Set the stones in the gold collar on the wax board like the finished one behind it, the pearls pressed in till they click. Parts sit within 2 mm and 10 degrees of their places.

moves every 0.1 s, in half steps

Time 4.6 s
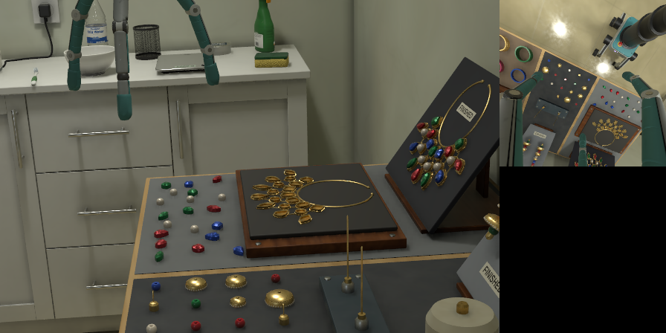C519 R465555481500600500501500600175t500404700i583548700m417548700e409495414

R497498502
R499500510500496500500t500506500i495497500m505497500
R504502523500492500500t500512500i490494500m510494500
R513510550499480498500t500512500i490494500m510494500
R521518580499468498500t500511500i491495500m509495500
R528528609499454498500t500511500i490495500m510495500
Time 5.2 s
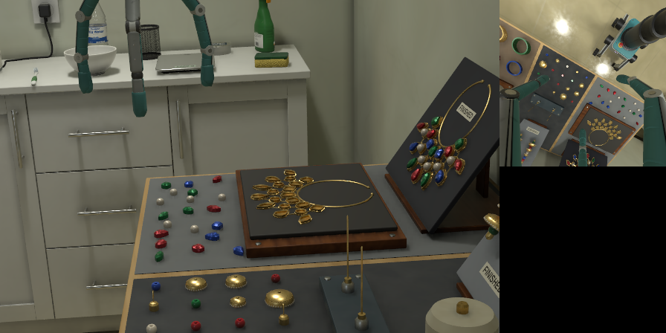C519 R467557487500600500491500600151t500418700i571541700m429541700e414494418

R533532629500446500500t500511500i491495500m509495500
R536534639500442500500t500511500i491495500m509495500e587494591
R538536642500440500500t500511500i491494500m509494500e585498599
R538536642502440499500t500511500i491494500m509494500e580504602
R538538642502440499500t500511500i490494500m510494500
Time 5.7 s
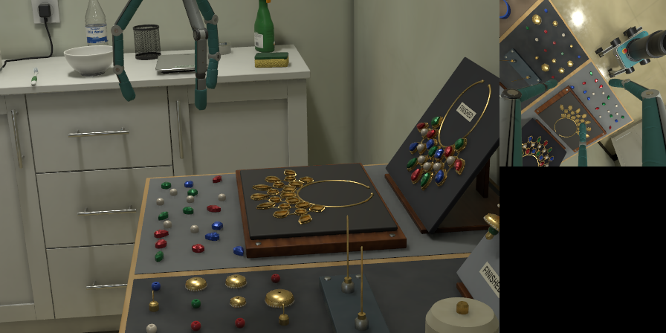C519 R474564513499600499455501589119t500435700i558533700m442533700e433493439

R537536640502440499500t500511500i490495500m510495500
R535536641502440499500t500511500i490495500m510495500
R533532629501444497500t500512500i490494500m510494500
R528528613501452497500t500512500i490494500m510494500
R520520583501464497500t500512500i490494500m510494500
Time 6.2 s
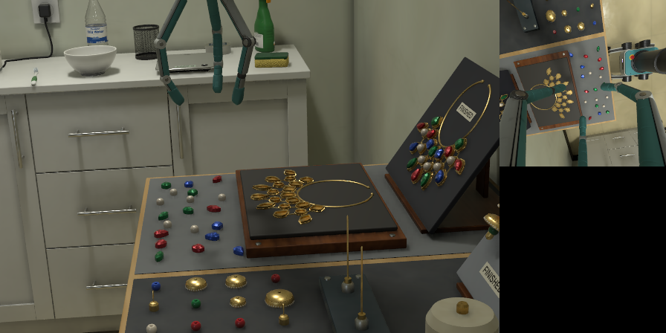C519 R483572544500600499419500558079t500456700i540523700m460523700e446497464

R511512551502478499500t500512500i490494500m510494500
R505504525t500512500i489494500m511494500
Rt500513500i489494500m511494500
Rt500513500i489494500m511494500
Rt500506500i489494500m511493500
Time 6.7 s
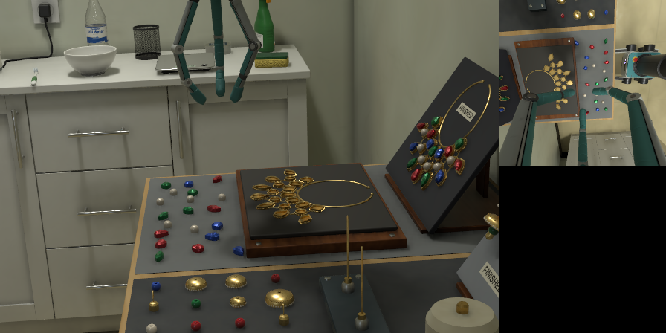C519 R485574551500600500413500550044t500474700i525515700m474515700e449499470

Rt500505500i495497500m505497500
Rt500502500
Rt500509498i493495497m507496497
R498498504t500501499i499499499m502499499
R496496505t500499500i499499500m501499500
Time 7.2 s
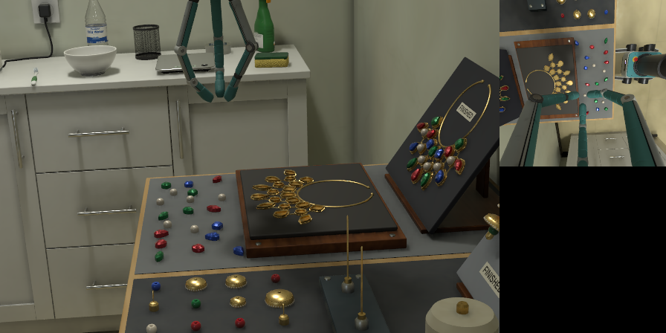C519 R485574551500600500414500550019t500485699i514508698m486508698e449499470

hold
hold
hold
hold
B504504500
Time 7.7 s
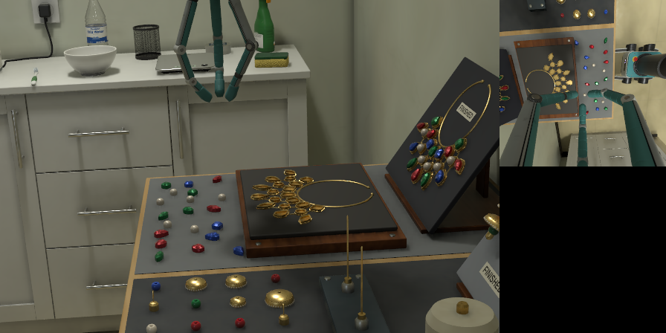C519 R485574551500600500414500550024t500482699i516509699m484509699e449499470

B512514500
B523525500
B528532500
B527531500
B518521500
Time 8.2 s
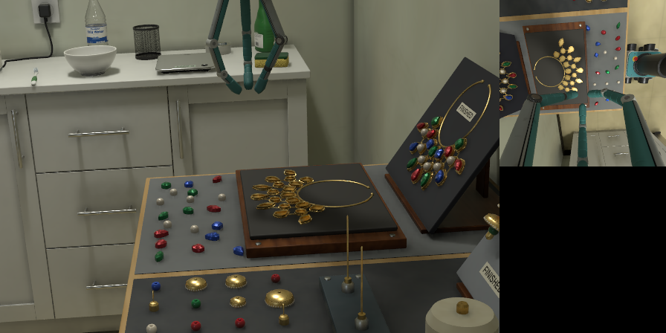C519 R497574566500600500413500550024t500482699i516509699m484509699e459499483

hold
hold
hold
hold
hold
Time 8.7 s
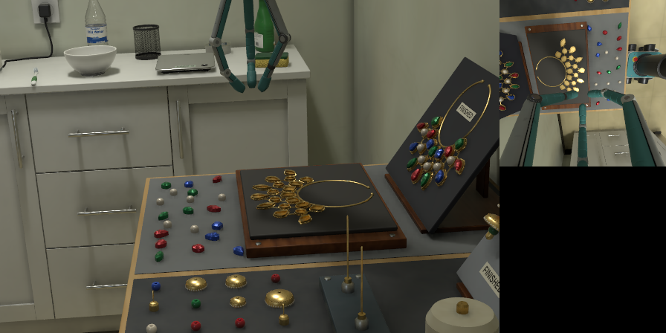C519 R497574563500600501414500550024t500482699i516509699m484509699e461499482

hold
hold
hold
hold
hold
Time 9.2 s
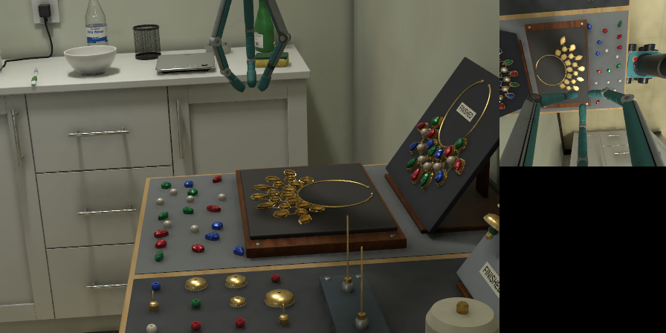C519 R497574565500600500414500550024t500482699i516509699m484509699e461499484

hold
R491512505
R484530509500498500500
R467568515
R455598519500496500500
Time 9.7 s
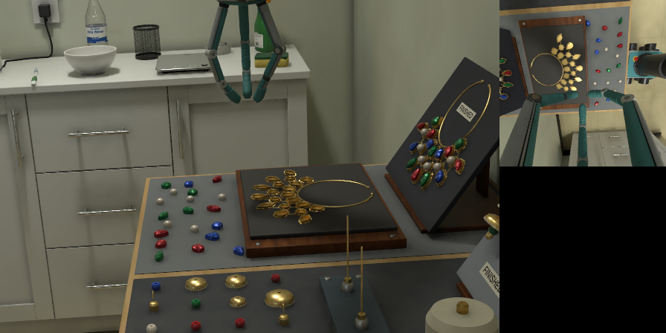C519 R495579566500600500413500550024t500482699i516509699m484509699e461501483

R442616524500496500500
R437614527500494500500
R434602529
R433590527500496500500
R433576527500496500500
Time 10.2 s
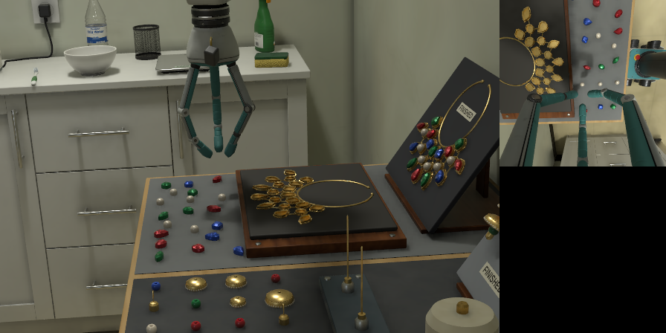C519 R482602571500600500412500547024t500482699i516509699m484509699e465511486

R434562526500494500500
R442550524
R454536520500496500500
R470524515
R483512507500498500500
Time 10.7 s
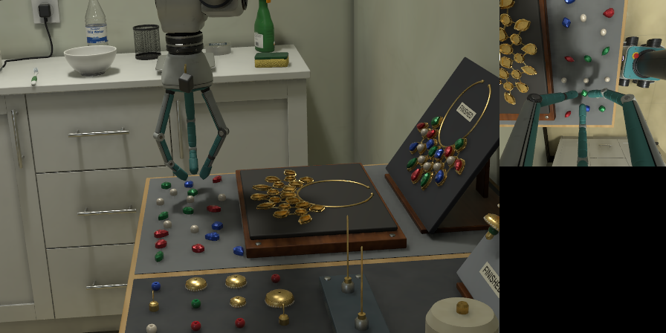C519 R471613576500600500410500544024t500482699i516509699m484509699e466516490

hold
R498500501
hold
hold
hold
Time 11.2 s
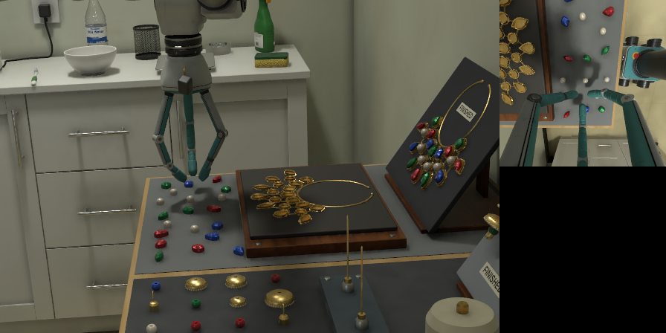C519 R471614576500600500410500544024t500482699i516509699m484509699e466516491

R492496507500486500500
R485496511500470500500e501496509
R473494520499444498500
R463492528499426498500
R454494536500412500500
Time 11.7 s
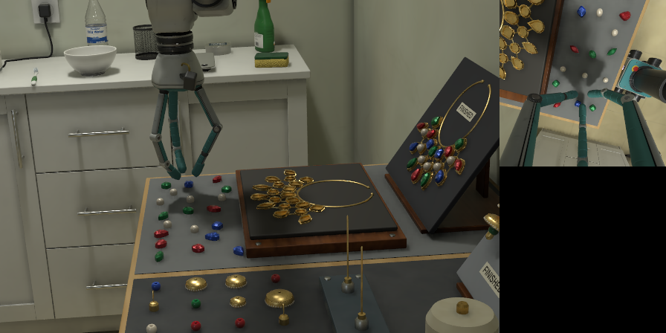C519 R466613579500600500401500512024t500482699i516509699m484509699e466515493

R451498540500406500500
R454502536500408500500
R462504531500418500500
R474502519500442500500
R485502511500464500500
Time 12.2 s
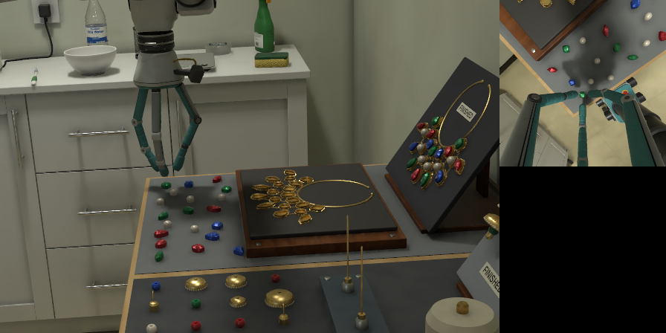C519 R459614585500600500410500457024t500482699i516509699m484509699e467517500

hold
hold
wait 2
R499500503
R499506503
R499510503500502500500
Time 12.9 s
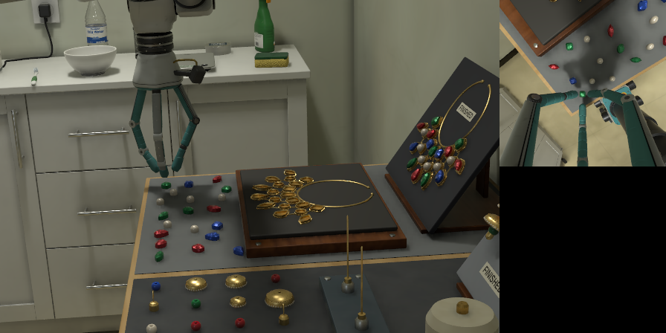C519 R458615585500600500413500451024t500482699i516509699m484509699e467518500

R498512501
R498512501
R498512501
R499514503
R499514503
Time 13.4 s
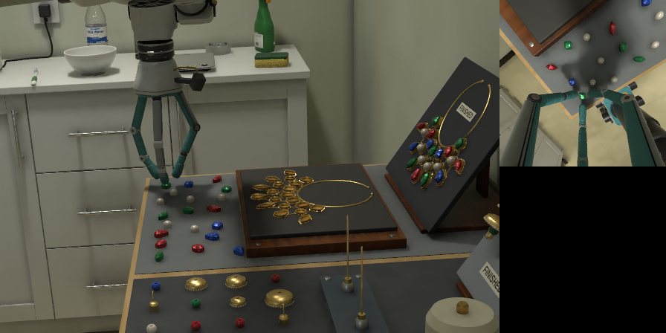C519 R458617585500600500413500451024t500482699i516509699m484509699e467520500

R498514501
R498512501
R498512501
R497512502
R497514502
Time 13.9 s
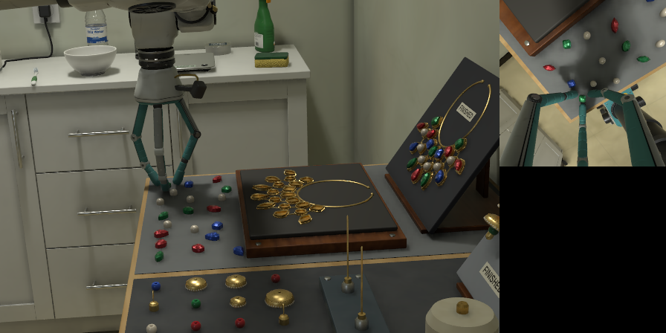C519 R458621585500600500413500451024t500482699i516509699m484509699e467522501

R497514502
R498498501
R499498503
Ri500501501m500501501
hold
hold
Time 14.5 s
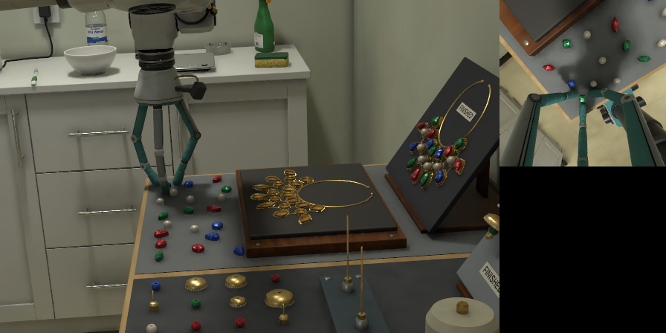C519 R458621585500600500413500451024t500482699i516509699m484509699e467522501

hold
Rt500501500i499500500m501499500
Rt500505500i495497500m505497500
hold
Rt500505500i496497500m505497500
Rt500505500i496497500m505497500
Rt500501499i498499499m502498499
hold
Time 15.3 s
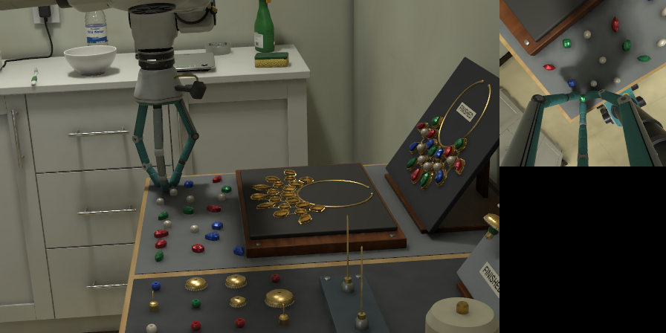C519 R458621586500600500413500451014t500487699i512507700m489507700e468522501

R499498503
R499494503497500499500t500501500m502499499
R499486503
R503478501
R520468495500504500500
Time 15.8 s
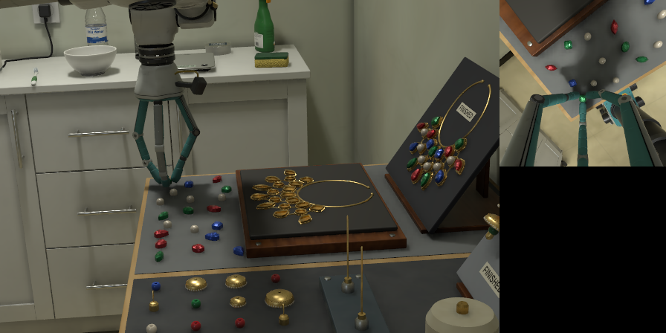C519 R459619586500600499413500451014t500486699i512507699m488507699e467521502

R549458488500510500500
R581446481500516500500
R606440476500522500500
R621450470499524498500
R627470468499524498500
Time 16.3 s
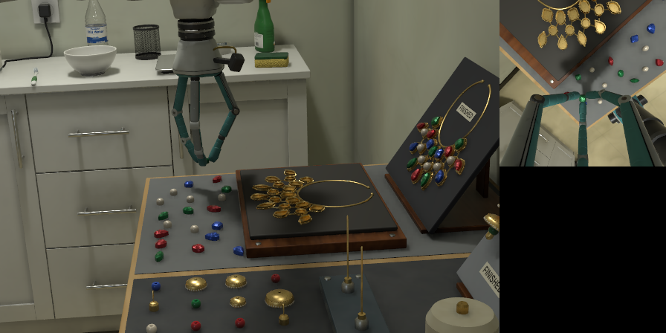C519 R478608581500600499407500464014t500486699i512507699m488507699e467517495

R630486469499524498500
R631494471500526500500
R630498469502526499500
R629504467501526497500
R615510471501524497500
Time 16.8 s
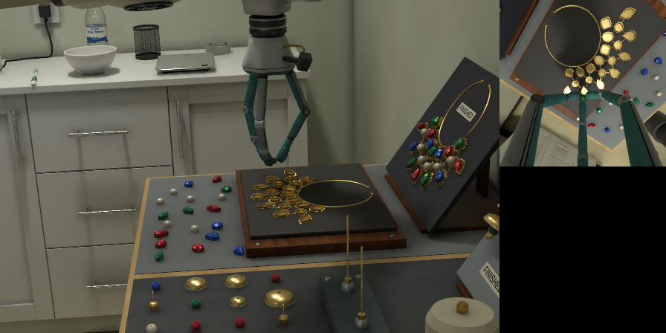C519 R507608573499600500402499482014t500486699i512507699m488507699e467520495

R595514477499522498500
R565514485499516498500
R537510492499510498500
hold
hold
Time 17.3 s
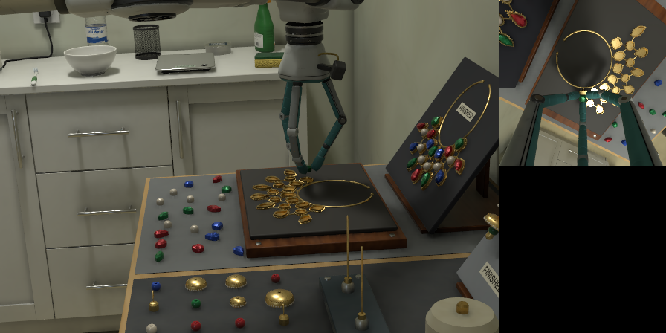C519 R518611571499600500400499491014t500486699i512507699m488507699e468524499

hold
R497502499501502497500
R498508497
R498514497
R499518498
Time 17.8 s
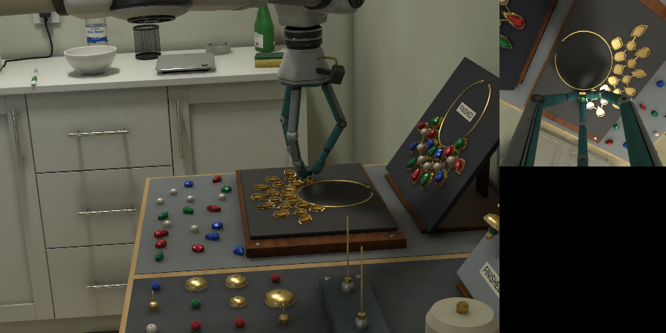C519 R518612570501600500400501492014t500486699i512507699m488507699e468524498

R498516501
R498512501
hold
hold
hold
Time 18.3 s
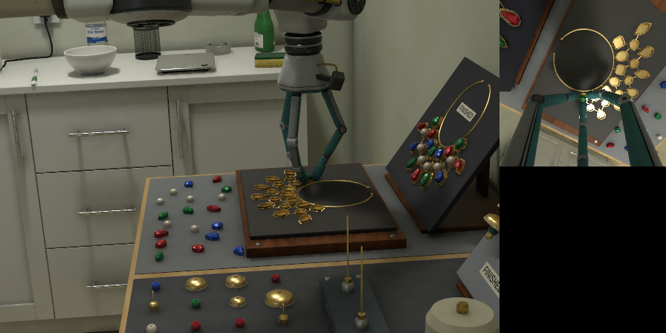C519 R518614570501600500400501492014t500487699i512507699m488507699e468526498

Ri499499500m501499500
R498496501t500499500i500500501m501500500
R498490501i501501500m499501500
R497482499t500498500i502501500m498501500
R492472493t500498500i502501500m498501500
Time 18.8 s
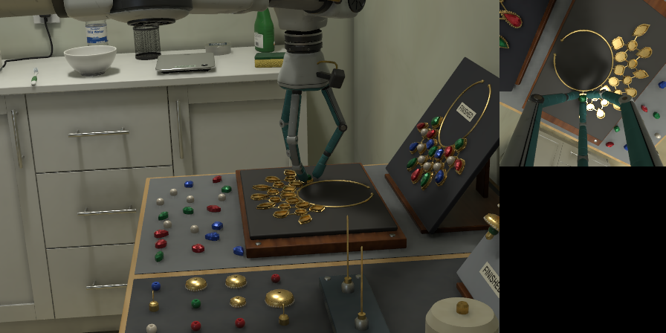C519 R518613570501600500400501492017t500485699i513508699m487508700e468525498

R481464483t500498500i502501500m498501500
R463466459500496500500e493472444
R444472435498494501500t500499500e485470414
R427482413498492501500e478474390
R416490403498492501500e471482381
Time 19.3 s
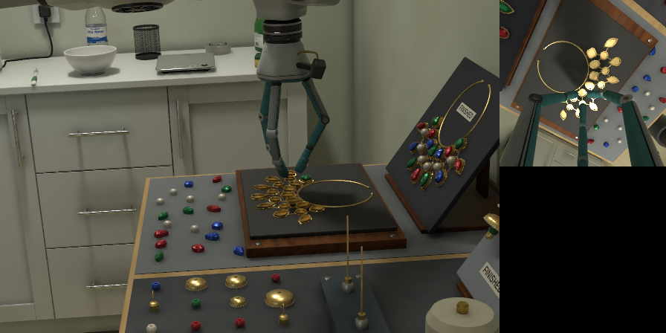C519 R509607558501600500401501489021t500483699i514508699m485509700e465519484

R412496399500490500500e463482380
R411498397501490502500e456490380
R411502397499490503500e451490387
R412508396499492503500e445500389
R413520398499492503500
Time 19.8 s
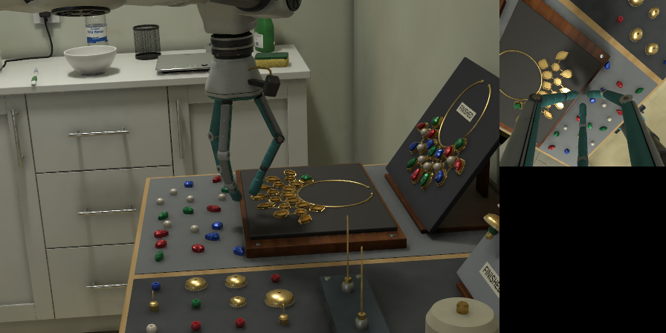C519 R490608535501600500402501482021t500483699i514508699m485509700e456516458

R415530404498492501500
R425536414498492501500
R439534431498492501500
R461522456
R478514478498496501500
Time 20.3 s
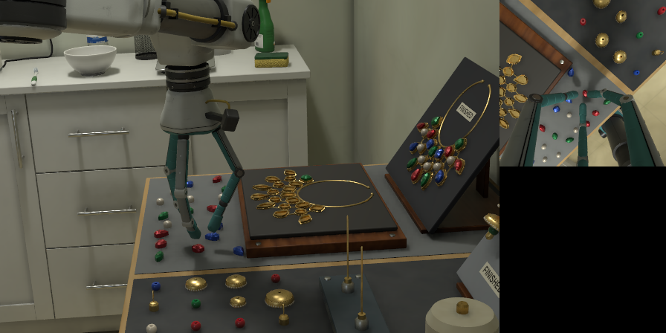C519 R477615519501600500403501477021t500483699i515508699m485509700e444519440

hold
hold
hold
hold
R497514502501488502500
R497530502501478502500
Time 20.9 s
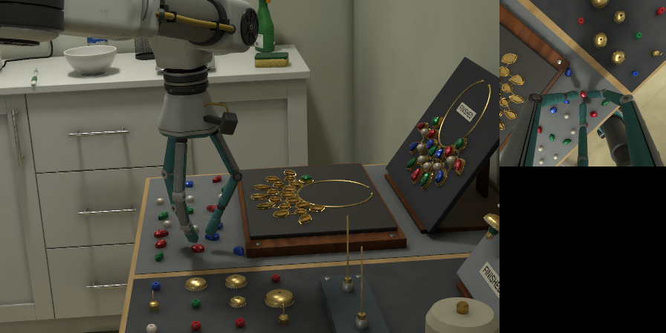C519 R476616518501600500403500475021t500483699i514508699m485509700e444520440

R496534500500480500500
R498526501500488500500
R499512503
hold
hold
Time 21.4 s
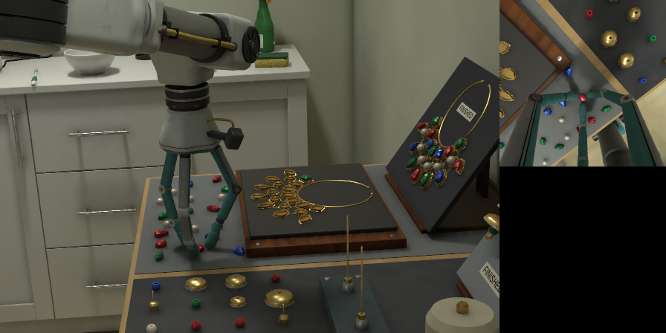C519 R476621518500600500406500466021t500483699i515509699m486509699e444522440

Rt500502500i498499500m502498500
R498502501t500504500i496497500m504497500
Rt500505500
Rt500504500i496498500m504498500
R498502501t500499500i501500500m499500500
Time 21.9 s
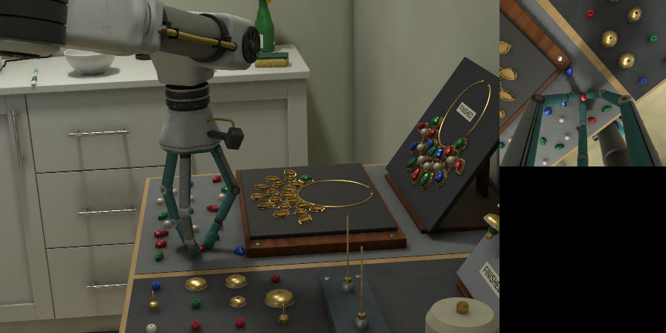C519 R476621518500600500406500466014t500487699i512507699m488507699e444522440

Rt500501500i499499500m501499500
hold
R498498501
R498496501
R499488503
R503476510500502500500
R519462528499506498500
R535452549499512498500e529478539
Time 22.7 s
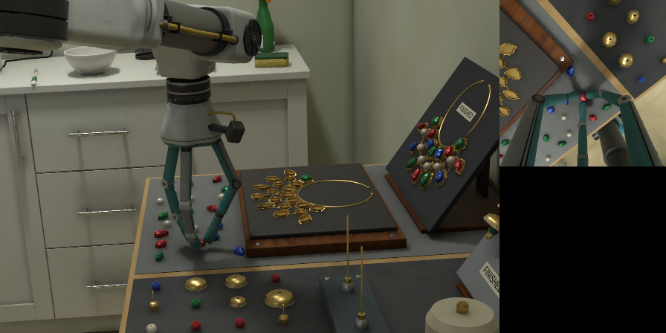C519 R477618520500600500406500467014t500487700i512507700m488507700e445521441

R556442574500518500500e545474562
R569438592500522500500e553472580
R578450603500526500500e558480596
R580470606500526500500
R580488606500526500500
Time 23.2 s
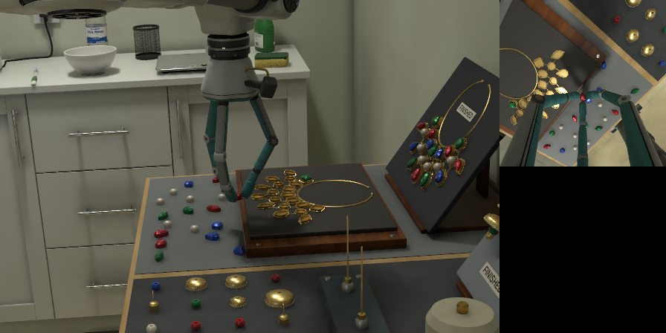C519 R492608538499600500402499482014t500487700i512507700m488507700e456516459

R580496606501524497500
R579502605501524497500m502500499
R577506601501524497500
R567512588501524497500
R554516573501522497500t500501499i498499499m501499500
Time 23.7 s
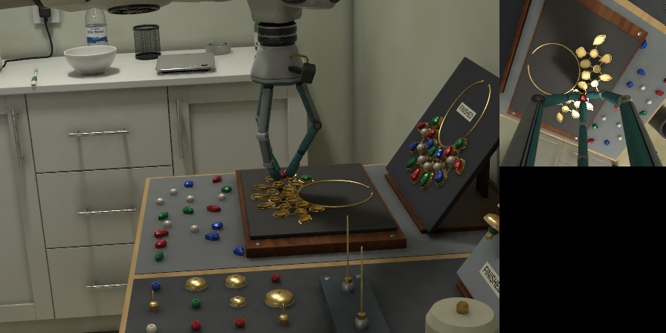C519 R509609560499600500400499500014t500487700i512507700m489507699e465520484

R534512547501516497500
R518508527
hold
hold
R498498501500502500500
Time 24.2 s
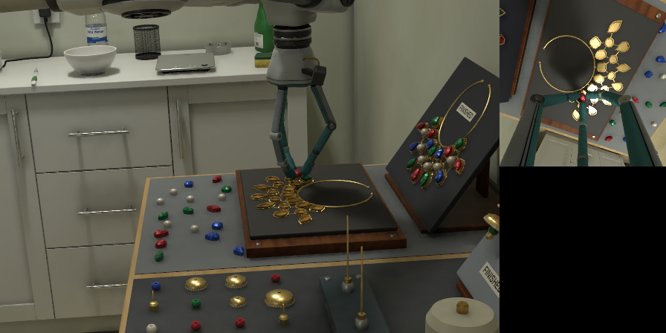C519 R514611566500600500400500508014t500487699i512507699m489507700e467522492

hold
hold
R495506503500492500500
R495516503500486500500
R495520503
